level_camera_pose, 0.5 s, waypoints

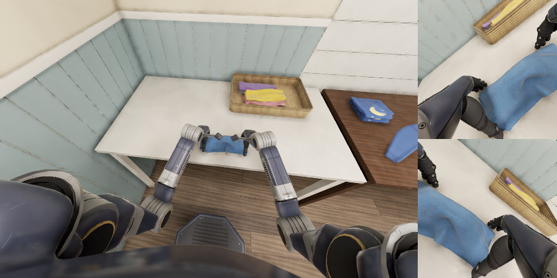R 190 635 407, -5 100 1, 9 0 100, 96, tips 15 -12 123, 21 106 124, 4 106 126, -13 107 122, -28 104 102. L -18 634 432, 7 100 -1, -17 0 -99, 96, tips 15 12 123, 21 -106 124, 4 -106 125, -12 -107 122, -28 -104 102. Base. Head 8 55. Camera 662, 0 82 57, 100 0 0
R547659352495600501509500600096t500500500i500500500m500500500r500500500l500500500 L496659358507600499483500401096t500500500i500500500m500500500r500500500l500500500 B500500500 E500500

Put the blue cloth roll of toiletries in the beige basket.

R547661352495600501510500600096r500499500l500501500 L495660358507600499483500401096i500500501m500501500
